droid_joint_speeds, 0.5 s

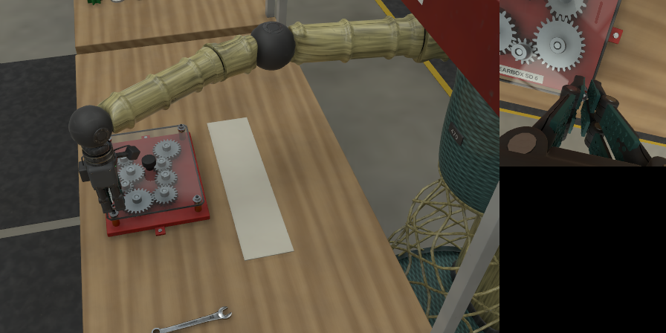R joints 92 8 87 38 95 91 -149, 1017 -47 94, -3 2 -100, 1 100 2, 8. Torso joints 619. Base. Camera 904 879 1090, -16 -69 -71, -98 22 0

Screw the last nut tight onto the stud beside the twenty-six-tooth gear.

[0.00, -0.02, 0.00, -0.04, 0.00, 0.00, -0.06, 0.95, 0.000, 0.000, 0.000, 0.000]
